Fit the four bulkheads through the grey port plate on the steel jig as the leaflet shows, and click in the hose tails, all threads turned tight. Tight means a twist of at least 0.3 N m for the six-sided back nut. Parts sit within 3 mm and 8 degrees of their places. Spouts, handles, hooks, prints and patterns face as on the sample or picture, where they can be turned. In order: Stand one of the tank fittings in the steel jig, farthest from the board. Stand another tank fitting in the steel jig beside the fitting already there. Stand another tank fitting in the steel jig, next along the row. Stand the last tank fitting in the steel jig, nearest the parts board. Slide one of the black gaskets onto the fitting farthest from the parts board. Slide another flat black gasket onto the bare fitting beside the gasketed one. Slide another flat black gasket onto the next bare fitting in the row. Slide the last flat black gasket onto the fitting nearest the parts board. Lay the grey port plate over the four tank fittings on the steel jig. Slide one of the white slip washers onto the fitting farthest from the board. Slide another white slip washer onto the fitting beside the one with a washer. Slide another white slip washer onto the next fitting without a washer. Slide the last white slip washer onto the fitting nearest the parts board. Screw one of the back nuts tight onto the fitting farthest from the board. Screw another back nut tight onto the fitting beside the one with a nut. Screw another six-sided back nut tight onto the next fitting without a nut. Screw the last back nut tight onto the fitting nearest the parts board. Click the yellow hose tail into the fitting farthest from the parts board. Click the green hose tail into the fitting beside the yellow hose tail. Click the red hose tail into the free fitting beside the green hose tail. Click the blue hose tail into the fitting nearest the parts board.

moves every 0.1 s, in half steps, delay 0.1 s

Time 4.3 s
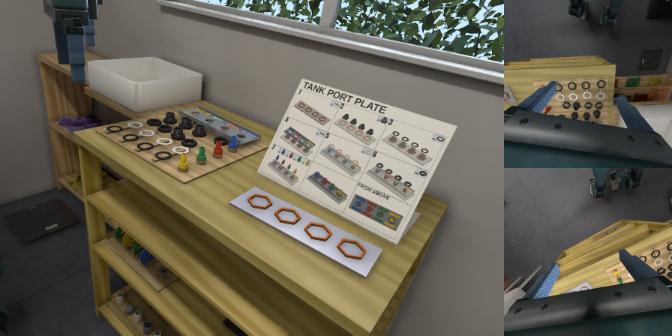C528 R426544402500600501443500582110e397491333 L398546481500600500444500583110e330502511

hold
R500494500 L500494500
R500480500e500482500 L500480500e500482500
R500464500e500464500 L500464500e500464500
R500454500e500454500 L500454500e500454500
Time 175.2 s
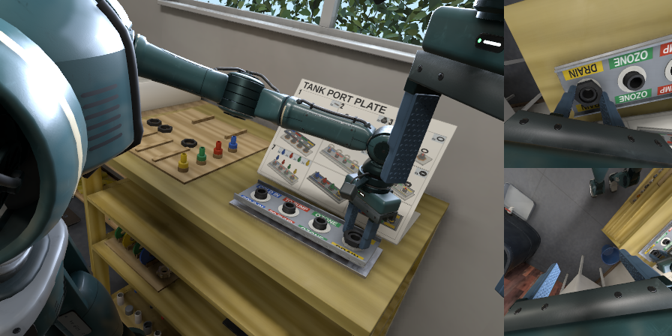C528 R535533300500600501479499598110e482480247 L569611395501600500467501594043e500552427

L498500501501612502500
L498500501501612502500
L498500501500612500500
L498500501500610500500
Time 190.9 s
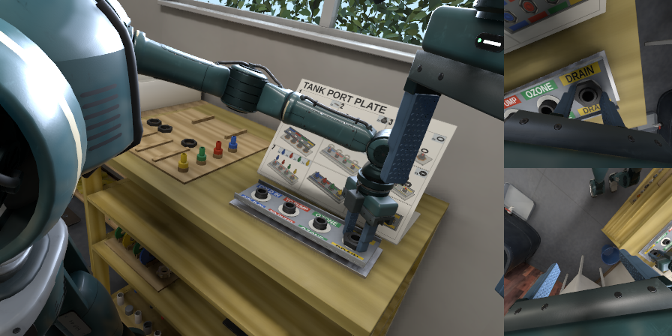C528 R535533300500600501479499598110e482480247 L568613395500600499527500404044e501548427

hold
hold
hold
L500500500500498500500
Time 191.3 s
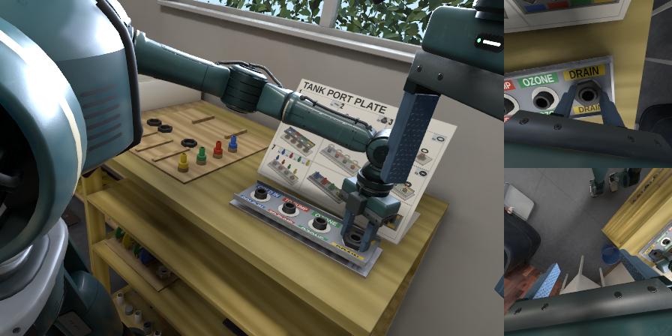C528 R535533300500600501479500598110e482480247 L568613395500600500551500414043e501548427

L500500500500506500500
hold
L500500500500504500500
L500500500500504500500
hold
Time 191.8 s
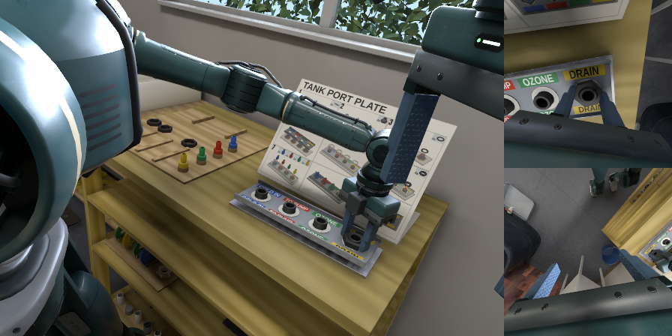C528 R535533300500600501479499598110e482480247 L568613395500600499550499413043e501548427

hold
L500500500500512500500
L500500500500518500500
L500500500500518500500
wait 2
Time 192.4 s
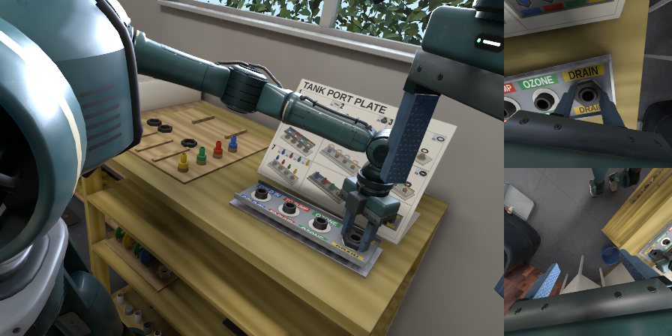C528 R535533300500600501479499598110e482480247 L568613395500600499546499411043e501548427

L500500500500510500512
hold
hold
hold
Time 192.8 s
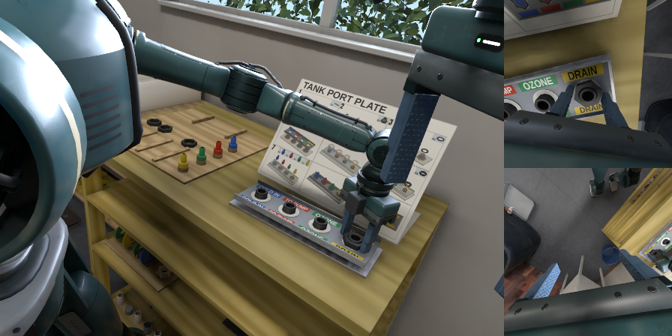C528 R535533300500600501479499598110e482480247 L568613395500600499544499410055e501548427

L500494500
L499472503500494500500
L494448507500482500500
L469450535500454500500
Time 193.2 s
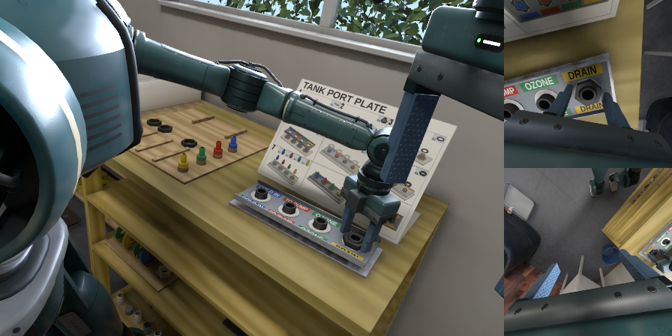C528 R535533300500600501479499598110e482480247 L568610395500600499544499410055e501547428

L442470564500428500503
L424490582500414500500
L419498585498412501500
L418500587499410503500
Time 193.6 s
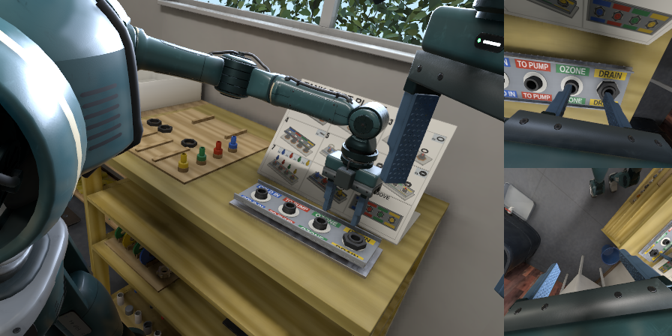C528 R535533300500600501479499598110e482480247 L558603406501600500578499438058e494546446

L418502587499410503500e424504591
L418502587501412502500e419496585
L418500587501412502500
L419500585499412503500
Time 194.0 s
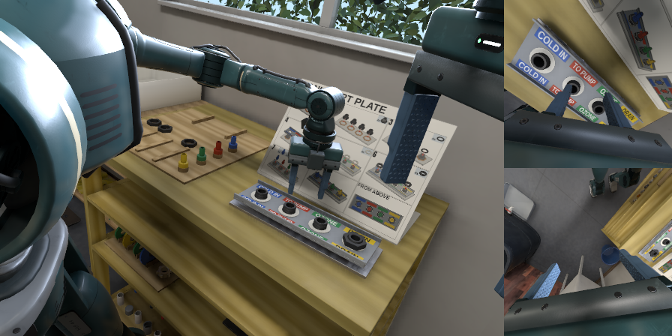C528 R535533300500600501479499598110e482480247 L541603424501600500600499497058e478547466

L419502585499412503500
L420502587501412502500
L420500587500412500500
L420500587500412500500
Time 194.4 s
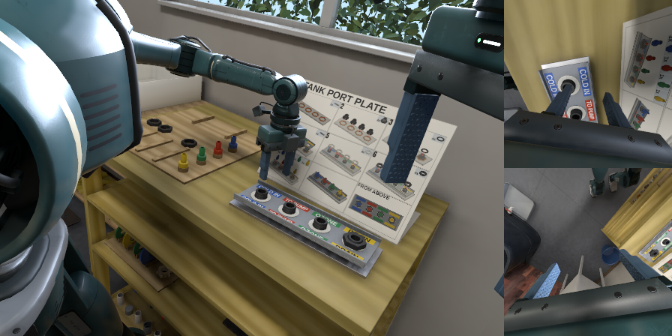C528 R535533300500600501479499598110e482480247 L525603442500600500582500557058e458547479

L419500585500412500500
L419498585501412502500
L420498587498412501500
L421500586498414501500
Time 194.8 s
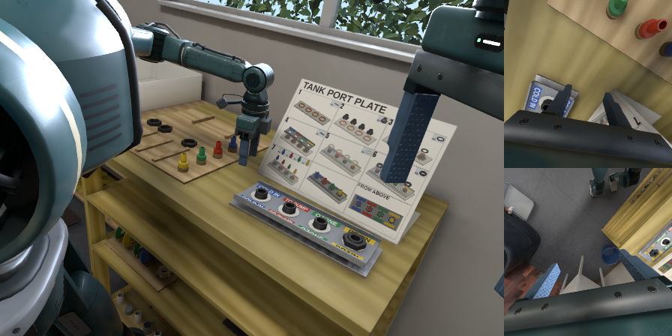C528 R535533300500600501479499598110e482480247 L508603460500600500532500595058e437541486

L420500587500414500500
L419500585501414502500
L419498585500412500500
L419500585500412500500
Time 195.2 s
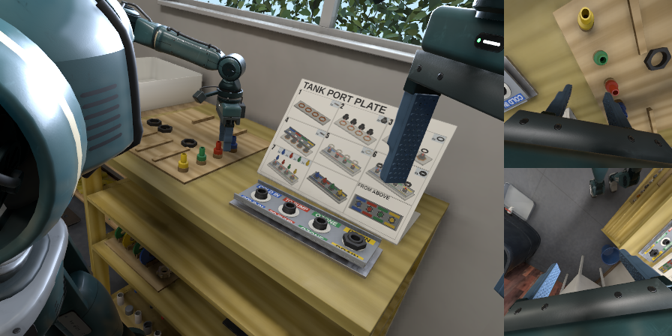C528 R535533300500600501479499598110e482480247 L491603478500600499469501595058e417532487

L420500587500414500500e435466484
L421504586500414500500e445470482
L425510580502418499500e456474484
L442528557501446502500
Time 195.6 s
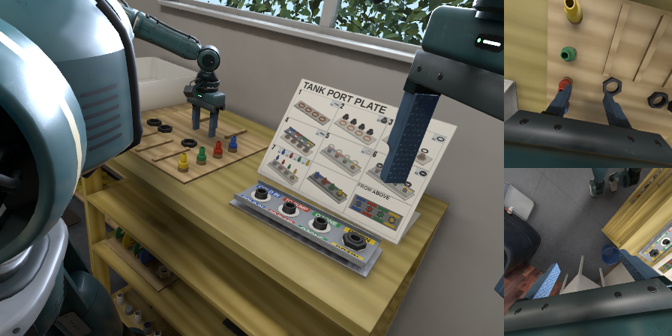C528 R535533300500600501479499598110e482480247 L474604496501600499418501558058e404524484

L468540533
L487530514500496500500
L496512506
hold
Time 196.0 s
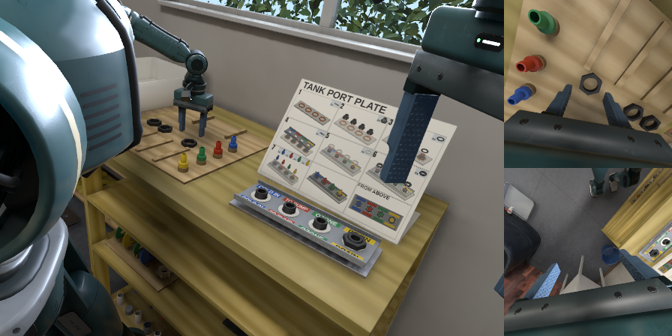C528 R535533300500600501479500598110e482480247 L466610504500600499407501536058e402522483

hold
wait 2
L501500497
hold
L502500499
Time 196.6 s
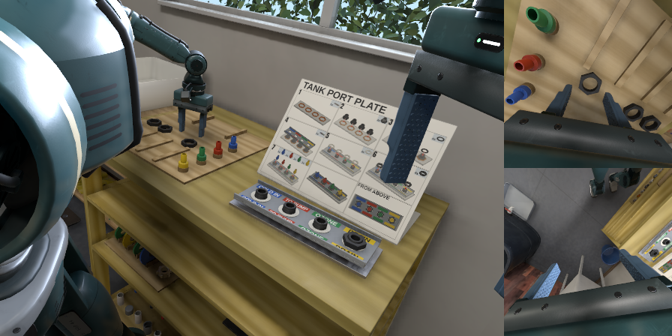C528 R535533300500600501479499598110e482480247 L466610504500600499407501536058e402522483

hold
hold
hold
L495520498
L491540495501500502500
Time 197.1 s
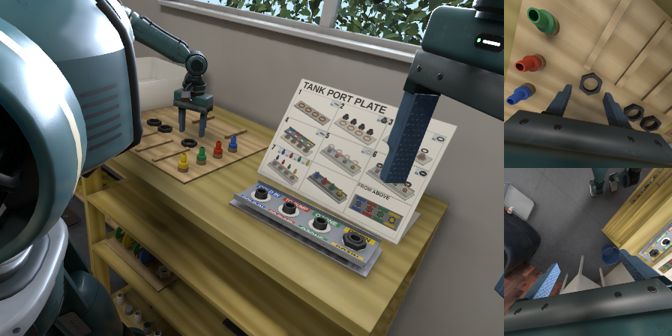C528 R535533300500600501479499598110e482480247 L466610504500600500407501536058e402522483

L491546495
L497534499
L498520501
hold
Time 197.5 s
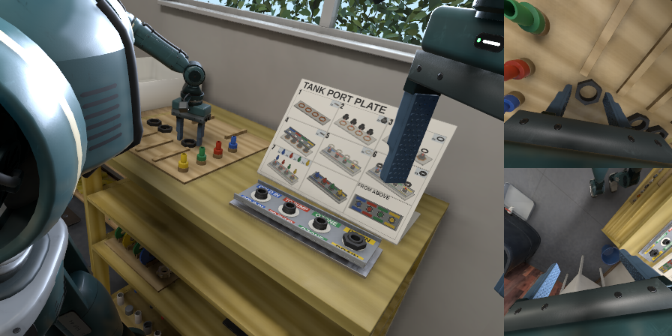C528 R535533300500600501479500598110e482480247 L465618503499600500407500536058e404524484

hold
L500498500502500499478
hold
hold
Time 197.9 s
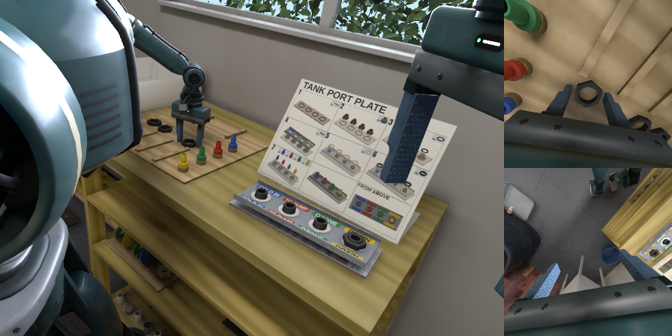C528 R535533300500600501479500598110e482480247 L465619503500600500407500536056e404524484

hold
hold
hold
L500500500500500500492
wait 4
L502480499
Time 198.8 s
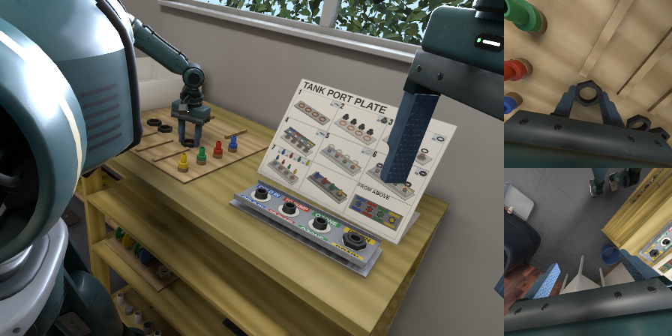C528 R535533300500600501479499598110e482480247 L465619503500600501407500536043e404524484

L501458497
L507428491
L517414480
L543438453498500501500
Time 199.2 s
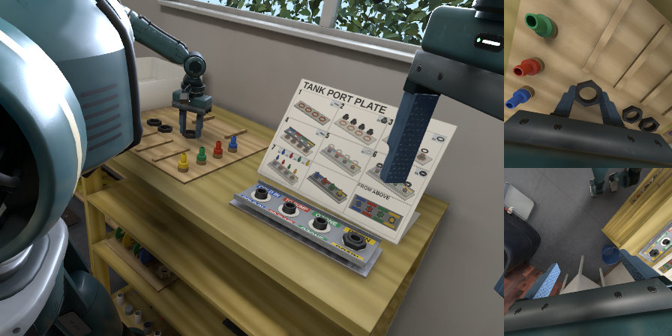C528 R535533300500600501479500598110e482480247 L466608502500600501407500536043e401521482

L567476428
L581498415
L582502413
L580502412499500498500
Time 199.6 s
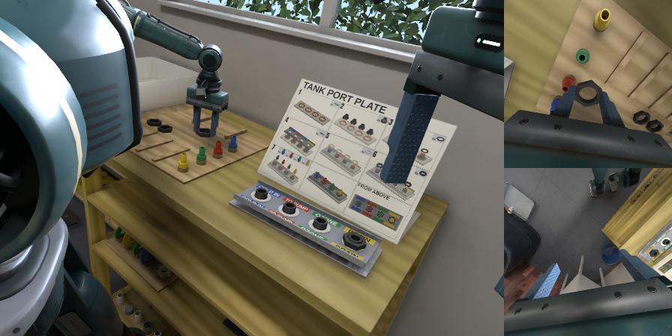C528 R535533300500600500479500598110e482480247 L480602487499600500407499536043e406524484

L580502412
L580502413
L580502413
L580500412497500499500e594542497
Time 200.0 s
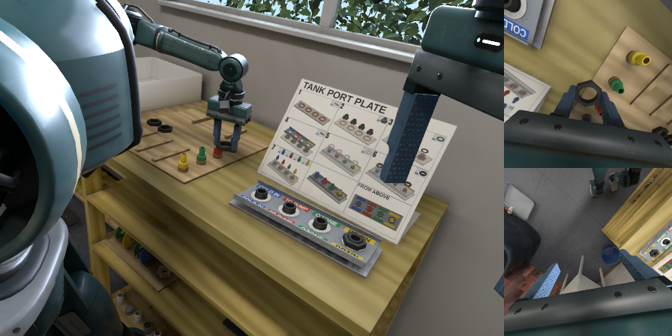C528 R535533300500600500479500598110e482480247 L496603469500600501407500536043e421534487

L578500412
L579500414
L580502413
L580502412
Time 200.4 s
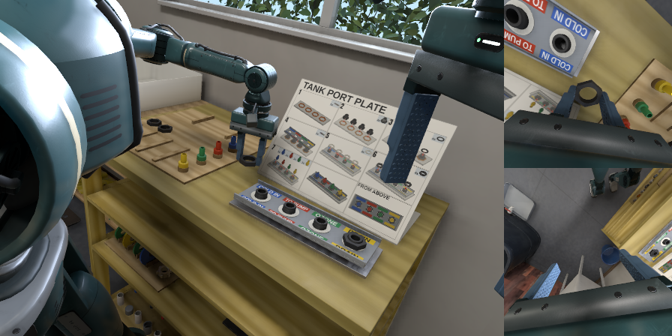C528 R535533300500600501479500598110e482480247 L512602451500600500407500536043e442543485

L580500412
L578500412
L579502414e595512442
L579502414
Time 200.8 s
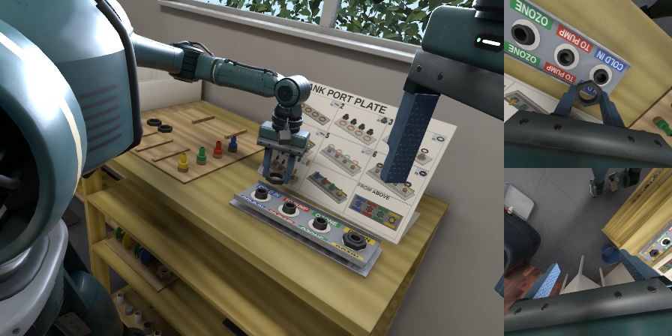C528 R535533300500600500479500598110e482480247 L529602432500600500407500536043e463550476

L579500414
L578502412
L574506418
L556520437
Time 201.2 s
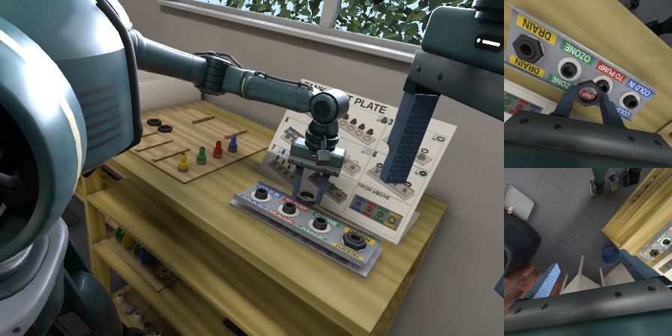C528 R535533300500600500479500598110e482480247 L545603414500600500407500537043e482551461

L535532461
L517526484
hold
hold
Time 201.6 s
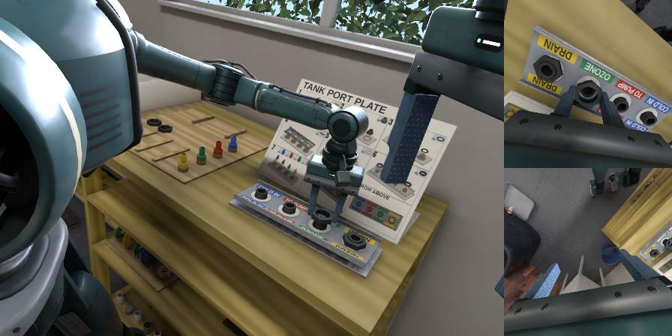C528 R535533300500600500479500598110e482480247 L552607407500600500407500536043e490553450

hold
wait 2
L498500501
hold
hold
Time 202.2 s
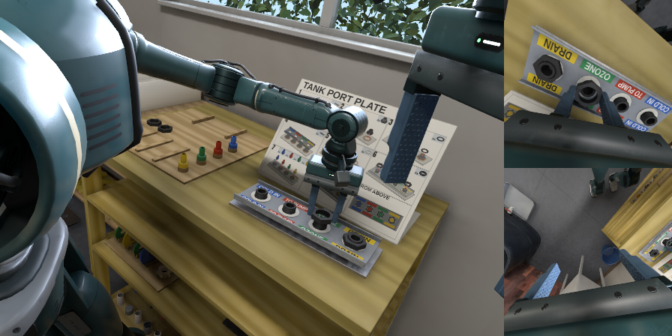C528 R535533300500600501479499598110e482480247 L552607407500600500407500537043e490553450

hold
L503504501
L503508501
L500510500
L500510500500506500500
